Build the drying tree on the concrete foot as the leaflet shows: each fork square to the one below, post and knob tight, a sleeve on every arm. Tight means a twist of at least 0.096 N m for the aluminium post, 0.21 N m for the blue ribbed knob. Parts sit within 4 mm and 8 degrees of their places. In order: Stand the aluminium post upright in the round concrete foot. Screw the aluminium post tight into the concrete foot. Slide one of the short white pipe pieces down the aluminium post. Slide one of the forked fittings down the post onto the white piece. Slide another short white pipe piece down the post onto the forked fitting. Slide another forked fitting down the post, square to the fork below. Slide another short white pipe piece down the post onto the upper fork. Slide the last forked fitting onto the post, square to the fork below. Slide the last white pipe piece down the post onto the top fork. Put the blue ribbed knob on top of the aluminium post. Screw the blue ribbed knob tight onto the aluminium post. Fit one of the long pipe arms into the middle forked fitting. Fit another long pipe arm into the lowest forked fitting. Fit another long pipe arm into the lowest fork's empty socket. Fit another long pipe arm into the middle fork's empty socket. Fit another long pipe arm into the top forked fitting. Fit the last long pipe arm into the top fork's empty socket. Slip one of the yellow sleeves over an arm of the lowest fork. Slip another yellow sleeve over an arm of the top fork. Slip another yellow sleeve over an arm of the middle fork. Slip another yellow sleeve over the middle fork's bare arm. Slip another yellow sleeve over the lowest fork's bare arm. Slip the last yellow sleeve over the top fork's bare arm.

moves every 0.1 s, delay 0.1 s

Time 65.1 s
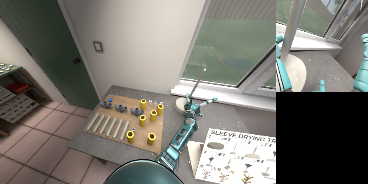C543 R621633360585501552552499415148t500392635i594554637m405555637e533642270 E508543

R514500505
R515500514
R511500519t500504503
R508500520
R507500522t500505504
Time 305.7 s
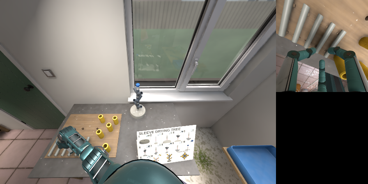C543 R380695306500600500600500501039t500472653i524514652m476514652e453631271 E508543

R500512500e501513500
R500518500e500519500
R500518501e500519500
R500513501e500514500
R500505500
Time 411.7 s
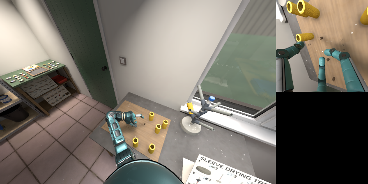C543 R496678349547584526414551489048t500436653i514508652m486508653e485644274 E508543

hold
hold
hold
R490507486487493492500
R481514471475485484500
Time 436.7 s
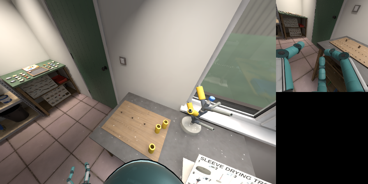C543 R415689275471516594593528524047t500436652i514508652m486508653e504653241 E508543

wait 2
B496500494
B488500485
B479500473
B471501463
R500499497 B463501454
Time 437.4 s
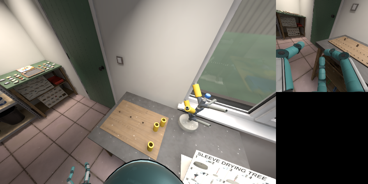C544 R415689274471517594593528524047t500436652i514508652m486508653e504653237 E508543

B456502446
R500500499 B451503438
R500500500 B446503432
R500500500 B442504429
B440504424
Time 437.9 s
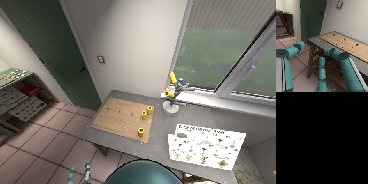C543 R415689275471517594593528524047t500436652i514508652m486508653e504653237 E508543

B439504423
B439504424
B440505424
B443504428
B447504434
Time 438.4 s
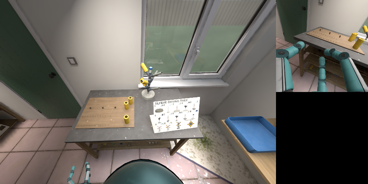C543 R415689275471516594593528524047t500436652i514508652m486508653e504653238 E508543

B451503439
B456503447
B464502456
B472502465
B479501475
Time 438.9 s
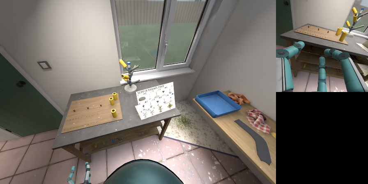C543 R415689276471516594593528524047t500436652i514508652m486508653e504654240 E508543

R500501502 B488501486
R499500500 B497501493
B506501490
R500500502 B514501477
R501501503 B523500461
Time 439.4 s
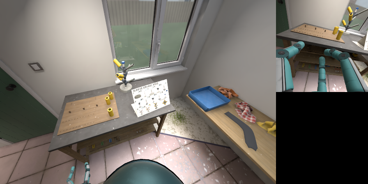C543 R415689275471516594593528524047t500436652i514508652m486508653e505654242 E508543

B531499447
B537498437
R501500503 B542498430
B546497425
B548496421
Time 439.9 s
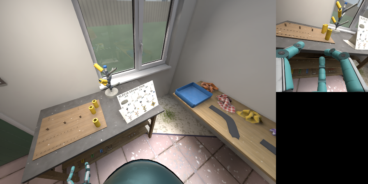C543 R415689275471516594593528524047t500436652i514508652m486508653e505653243 E508543

B549496420
B548496424
B545496429
B540497437
B534497447
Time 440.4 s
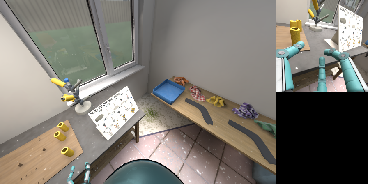C543 R415689275471517594593528524047t500436652i514508652m486508653e505653242 E508543

B528498458
B520498471
R500500498 B511499485
R499500497 B504499499
B505499511
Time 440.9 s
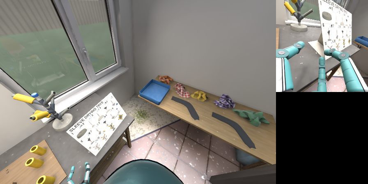C543 R415690274471517594593528524047t500436652i514508652m486508653e504653240 E508543

B511499521
B517499532
R501500503 B523500543
B529500554
B533501562
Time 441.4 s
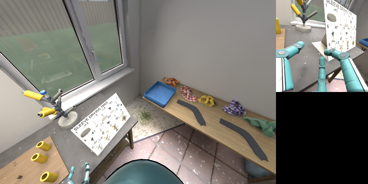C543 R415689275471516594593528524047t500436652i514508652m486508653e504653243 E508543

B537502570
B540502575
R499501500 B543503578
B544503582
B544503582
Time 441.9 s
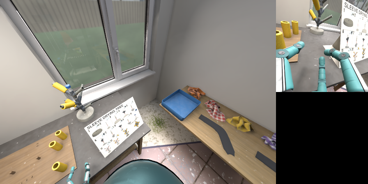C543 R415689274471516594593528524047t500436652i514508652m486508653e503653243 E508543

B544503581
B543503578
B540503573
B537503568
B533503559
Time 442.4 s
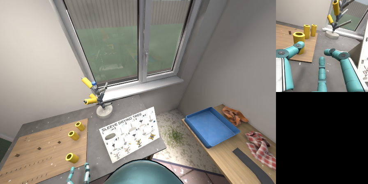C543 R415689274471517594593528524047t500436652i514508652m486508653e503653242 E508543

B528502550
R500499500 B523502539
B517502530
B511501518
B505501506
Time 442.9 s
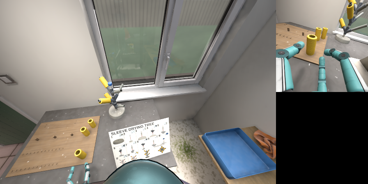C543 R415689274471517594593528524047t500436652i514508652m486508653e504653240 E508543

R501500499
hold
R500500500
hold
hold
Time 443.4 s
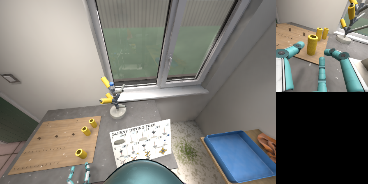C543 R415689275471516594593528524047t500436652i514508652m486508653e504653241 E508543

hold
hold
R496502502501501496500 B500500500
R492506505503501492500
R487510509504501487500
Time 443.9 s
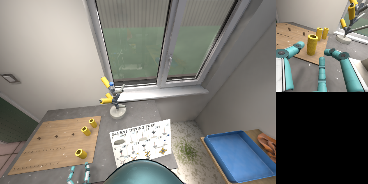C543 R414690276473516595594524523047t500436652i514508652m486508653e502653240 E508543

R483513512504501484500
R485511511502501486500
R490508507501500490500
R495505503
R499501501500500498500
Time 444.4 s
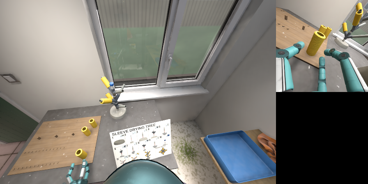C543 R408696280478517596597501523047t500436652i514508652m486508653e494653239 E508543

R500500500
hold
hold
hold
R499501507
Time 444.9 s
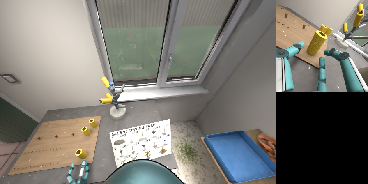C543 R407696280478517596597500523047t500436652i514508652m486508653e494653239 E508543

R497502514
R494504522499500501500
R492505527
R493504524
R496503516
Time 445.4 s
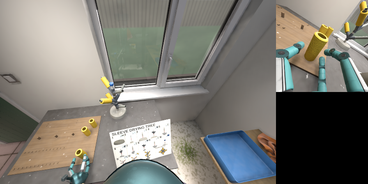C543 R404698291478518596597501522047t500436652i514508652m486508653e490653240 E508543

R498502508
hold
hold
hold
R500500501t500521500i494497500m506497500
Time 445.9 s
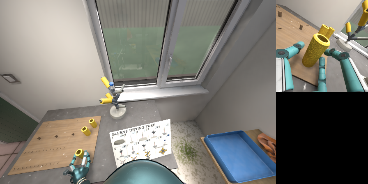C543 R403698294478518596597501523047t500436652i514508652m486508653e489652241 E508543

hold
Rt500519500m506497500
Rt500517499i495497499m505497499
Rt500518498i493496498m508495497
Ri492495498m510494496
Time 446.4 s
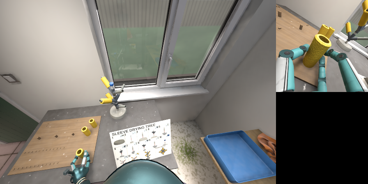C543 R403698294478518596597501523031t500453654i511506654m489506654e489652241 E508543

Ri491495496m511493494
Ri488493494m512493493
Ri488493493
hold
hold
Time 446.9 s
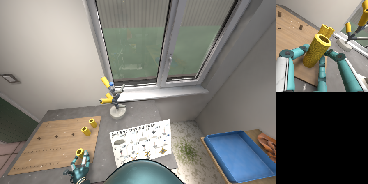C543 R403698294478518596597501523030t500452654i510506654m490506654e489652241 E508543

R500496500
R500490501
R499482506498502504500
R497474513495505509500
R495468524490510516500
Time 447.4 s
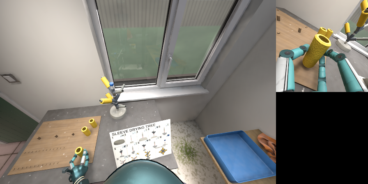C543 R403691297480520596598508519030t500452654i510506654m490506654e491653241 E508543

R494465535486513523500
R494463542485515528500
R495461545484516532500
R496460545485515534500
R497460543486514535500
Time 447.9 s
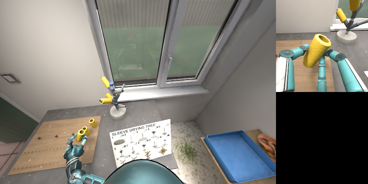C543 R400671319489540591579559484030t500452654i510506654m490505654e484651245 E508543

R497460541486514536500
R497460539487513536500
R497461537488513536500
R496461535488512536500
R496461534488511537500
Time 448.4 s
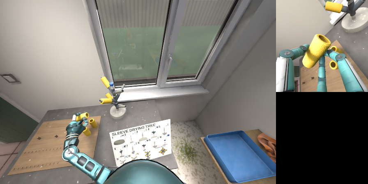C543 R398650341478552582518585451030t500452654i509505654m491505654e472647255 E508543

R497462533488510537500
R498462533488510537500
R499462533488509537500
R500462534489508537500
R502462536489508538500
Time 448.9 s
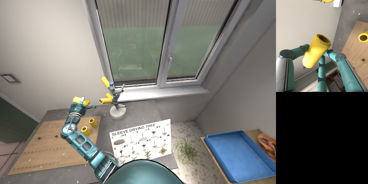C543 R396629359455546577452560436030t500452654i509505654m491505654e463639268 E508543

R505462538489508538500
R508461539490507538500
R511461541491506539500
R514462543491505539500
R517464544491505539500
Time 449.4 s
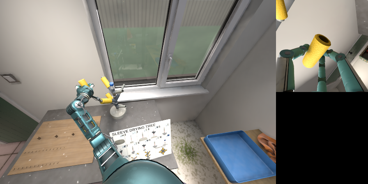C543 R401607382439520576422497438029t500452654i509505654m491505654e461628285 E508543

R519466543491506538500
R522468542491506538500
R522473538491505536500
R514484523494504523500
R505495507
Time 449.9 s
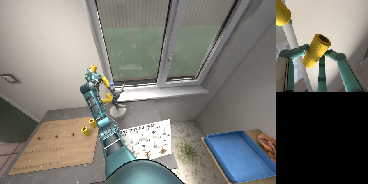C543 R411591402442493581437441450029t500452654i509505654m491505654e464618298 E508543

hold
hold
hold
hold
R512492516495503516500
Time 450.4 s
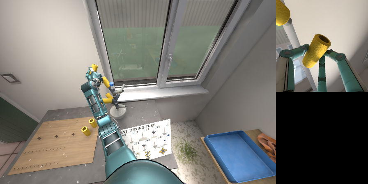C543 R411591402443493582436441450029t500452654i509505654m491505654e464618298 E508543

R523485531491506533500
R529485535488507538500
R530490532487508537500
R531493528486508537500
R531497524486509537500
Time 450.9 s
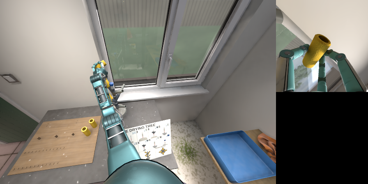C543 R426584419465480592486405474029t500452654i509505654m491505654e469608308 E508543

R532502521485509536500
R532506519484509536500
R533510517483510535500
R533512515483510535500
R533516513482511535500
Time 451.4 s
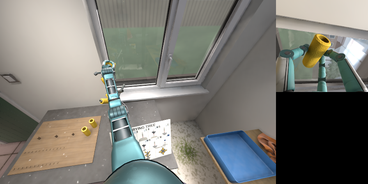C543 R445589430494496600550413499029t500452654i509505654m491505654e477602314 E508543

R534519510482511534500
R533522508482512533500
R532524506481512533500
R531527504480513532500
R531530502480514532500
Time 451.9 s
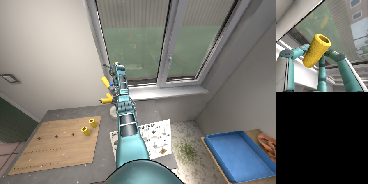C543 R463603434509533594592462505029t500452654i509505654m491505654e487597319 E508543

R529531499479515532500
R527531497479515530500
R525531495479516530500
R522530492479517529500
R517525491482515524500
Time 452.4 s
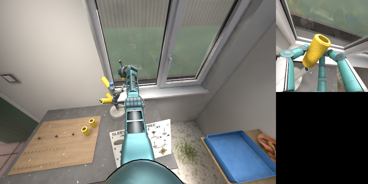C543 R478621431503571570596517478029t500452654i509505654m491505654e497593322 E508543

R512520492486511519500
R507512494491507513500
R503506496495504506500
R501503498498502502500
hold
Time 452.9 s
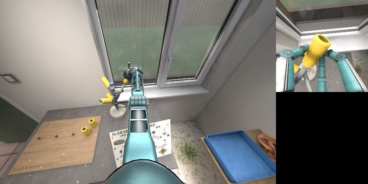C543 R481628428495581558587532463029t500452654i509505654m491505654e500593322 E508543

R500500500500500500500
hold
hold
R499500499501500499500
R498501498503501499500
R498503497
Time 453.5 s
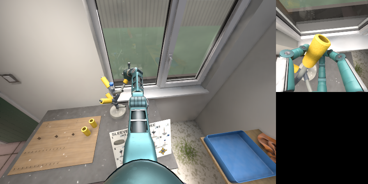C543 R481628428496580560587532463029t500452654i509505654m491505654e500595321 E508543

R497504496
R495507494501499501500
R493510491502498502500
R491515488503495504500
R488519485505493506500
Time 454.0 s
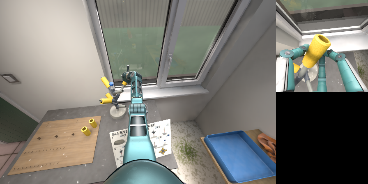C543 R477633424491578562587536467029t500452654i509505654m491505654e500606317 E508543

R488520484507492508500
R488521484507490509500
R489521485507490510500
R489520485507491509500
R490518487507492508500
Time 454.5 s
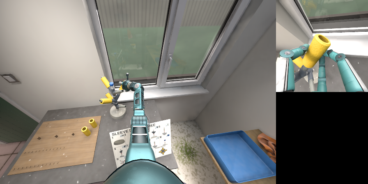C543 R470644415468566568584553488029t500452654i509505654m491505653e502620308 E508543

R491514490506493507500
R493510492504494505500
R496506495502496504500
hold
R500501499
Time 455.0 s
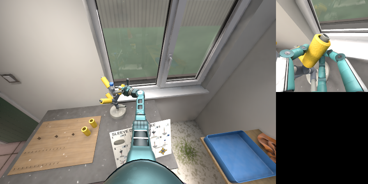C543 R466649411457558569579561499029t500452654i509505654m491505653e504623305 E508543

hold
hold
hold
Rt500480499i506503500m494503500
hold
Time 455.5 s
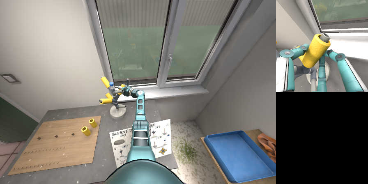C543 R467649411457558569579561499031t500449654i509505653m491505653e504623305 E508543

Rt500480498i506503500m494503500
Rt500487498i503502501m497502501
Rt500497500i499500501m501500501
Rt500503500
Rt500505501i498499500m502499500
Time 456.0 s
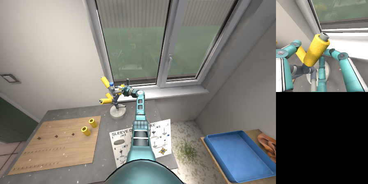C543 R467649411457558569579561499051t500430653i513508654m487508654e504623305 E508543

hold
hold
hold
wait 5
R502497497
R504494493
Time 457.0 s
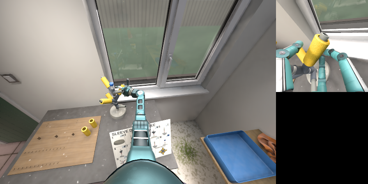C543 R467648411457558569579561499048t500433653i513507654m488507654e504624305 E508543

R509489486
R515486480500501499500t500501500
R522491477499506495500t500502499i501500499m499500499
R528498476498511491500t500503499
R534505472498518490500
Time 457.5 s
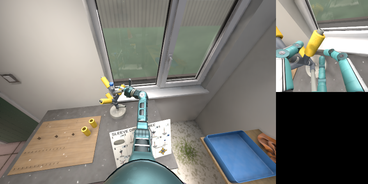C543 R477644401467562572583555491046t500435653i513507653m487507653e506634294 E508543

R534509467499523489500
R521510458502521491500t500501500
R505509450504516493500i501500499
R484509448506508494500
R467509451506500494500m499500500
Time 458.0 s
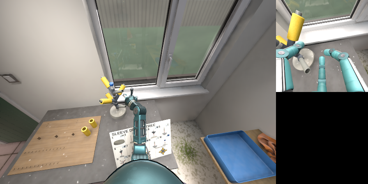C543 R485649377501561579583544466046t500436652i513508652m487508653e501650265 E508543

R456509457505493493500
R450508462505489493500
R447506465504486494500
R446503467503485495500
R445501467502484495500
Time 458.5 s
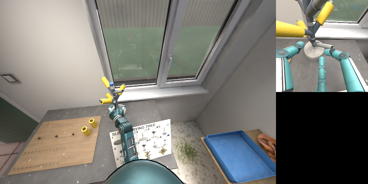C543 R457652356491554584593535487047t500436652i514508652m486508653e499653248 E508543

R445500467502483496500
R445500467502483497500
R445502466501483497500
R446506466501482496500
R448512467501483496500
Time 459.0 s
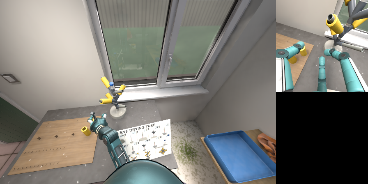C543 R427653337470552580595527518047t500436652i514508652m486508653e498653246 E508543

R452522470502484496500
R456532475503486494500
R463543484504489493500
R470552491505492492500
R479555497505495491500
